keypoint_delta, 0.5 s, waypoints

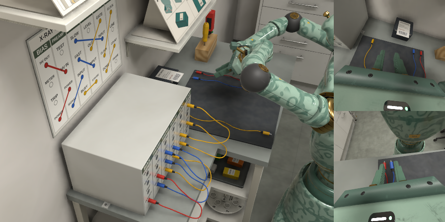R 487 984 1379, 74 64 -21, -26 0 -96, 26. L 214 862 1268, -73 64 24, 31 1 95, 26. Base. Camera 1891, 0 65 76, 100 0 0

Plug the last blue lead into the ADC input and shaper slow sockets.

R518525494498499490499499502 L500500500
